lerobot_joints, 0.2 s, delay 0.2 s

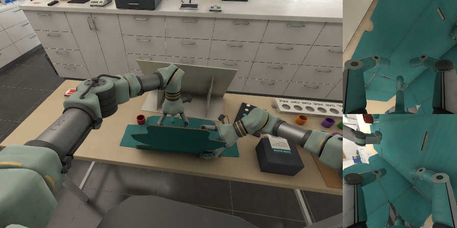R joints 69 28 -95 71 -62 64 -76, 504 -9 37, -23 78 -58, -35 -62 -70, 60, tips 0 -42 144, 28 13 141, -36 20 143. L joints 78 16 -91 55 -119 103 -99, 577 122 33, -19 -7 -98, -25 -96 11, 45, tips 0 30 133, 26 -15 133, -26 -15 133. Torso joints 424. Base. Camera 103 17 611, 68 16 -71, 23 -97 0
{"right_j1.pos": 69.0, "right_j2.pos": 27.7, "right_j3.pos": -94.6, "right_j4.pos": 70.8, "right_j5.pos": -61.6, "right_j6.pos": 64.3, "right_j7.pos": -76.2, "right_grip.pos": 42, "right_thumb_x.pos": 0.0, "right_thumb_y.pos": -41.6, "right_thumb_z.pos": 143.8, "right_index_x.pos": 28.3, "right_index_y.pos": 13.3, "right_index_z.pos": 141.5, "right_middle_x.pos": -36.0, "right_middle_y.pos": 20.3, "right_middle_z.pos": 143.4, "left_j1.pos": 77.6, "left_j2.pos": 16.3, "left_j3.pos": -91.3, "left_j4.pos": 55.3, "left_j5.pos": -119.3, "left_j6.pos": 103.1, "left_j7.pos": -98.6, "left_grip.pos": 32, "left_thumb_x.pos": 0.0, "left_thumb_y.pos": 30.4, "left_thumb_z.pos": 132.6, "left_index_x.pos": 26.4, "left_index_y.pos": -15.4, "left_index_z.pos": 132.7, "left_middle_x.pos": -26.3, "left_middle_y.pos": -15.1, "left_middle_z.pos": 132.6, "t1.pos": 423.7, "forward.pos": 0.0, "left.pos": 0.0, "turn_left.pos": 0.0}

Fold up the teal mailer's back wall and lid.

{"right_j1.pos": 67.6, "right_j2.pos": 26.3, "right_j3.pos": -94.5, "right_j4.pos": 68.0, "right_j5.pos": -61.0, "right_j6.pos": 65.8, "right_j7.pos": -78.8, "right_grip.pos": 51, "right_thumb_x.pos": 0.0, "right_thumb_y.pos": -41.7, "right_thumb_z.pos": 144.4, "right_index_x.pos": 43.8, "right_index_y.pos": 27.9, "right_index_z.pos": 144.3, "right_middle_x.pos": -34.9, "right_middle_y.pos": 20.1, "right_middle_z.pos": 143.2, "left_j1.pos": 77.6, "left_j2.pos": 15.9, "left_j3.pos": -91.4, "left_j4.pos": 54.3, "left_j5.pos": -119.2, "left_j6.pos": 103.1, "left_j7.pos": -99.3, "left_grip.pos": 31, "left_thumb_x.pos": 0.0, "left_thumb_y.pos": 30.6, "left_thumb_z.pos": 132.7, "left_index_x.pos": 26.4, "left_index_y.pos": -15.8, "left_index_z.pos": 133.0, "left_middle_x.pos": -26.3, "left_middle_y.pos": -15.5, "left_middle_z.pos": 132.1, "t1.pos": 423.2, "forward.pos": 0.1, "left.pos": 0.3, "turn_left.pos": 0.0}
